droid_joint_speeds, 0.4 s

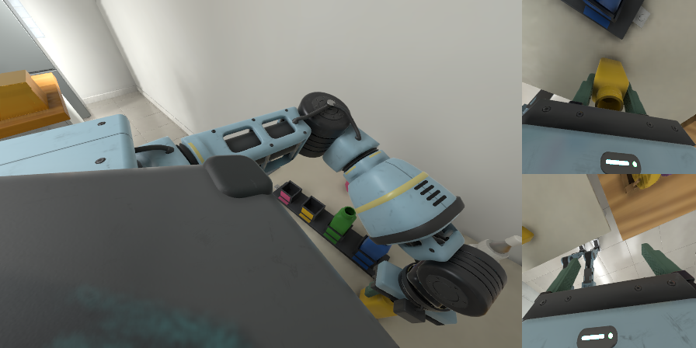R joints 123 80 -86 129 -80 100 -130, 352 -363 251, 0 -1 -100, 0 -100 1, 110. L joints 112 8 -108 100 87 -73 -61, 406 -22 74, 0 1 -100, 46 -89 0, 47. Torso joints 446. Base. Head 58 47. Camera 133 68 560, 36 59 -73, 85 -52 0

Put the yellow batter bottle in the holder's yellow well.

[0.00, 0.00, 0.00, 0.00, 0.00, 0.00, 0.00, 0.00, 0.09, 0.05, 0.09, 0.07, 0.09, -0.09, -0.01, 0.60, 0.000, 0.000, 0.000, 0.000, 0.00, 0.00]
